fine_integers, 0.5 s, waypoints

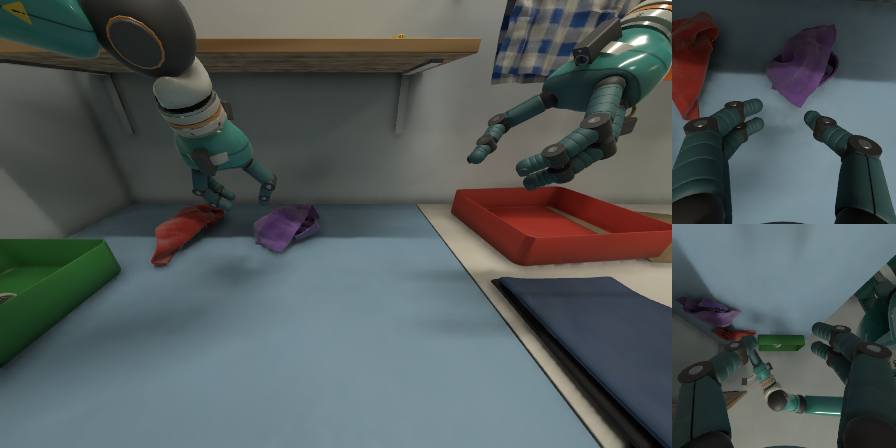R 462 -196 229, -12 69 -72, -98 -17 0, 59, tips 0 -39 145, 12 38 147, -12 38 147. L 559 157 141, 51 0 -86, 0 -100 0, 44, tips 0 31 146, 12 -31 147, -12 -30 147. Base. Head 0 29. Camera 199 0 289, 88 0 -48, 0 -100 0
46218,-19647,22896,-19399,16252,7882,5931,0,-3870,14536,1151,3759,14661,-1152,3783,14667,55919,15657,14125,30267,21,8286,4382,0,3075,14564,1151,-3054,14656,-1151,-2980,14683,0,0,0,-8,5006

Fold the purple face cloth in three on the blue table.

46218,-19652,22896,-19398,16253,7882,5983,0,-3900,14539,1151,3794,14665,-1151,3818,14671,59453,12223,8587,31684,1926,3171,4316,0,3071,14570,1151,-3043,14662,-1152,-2969,14690,-14,12,0,0,5019
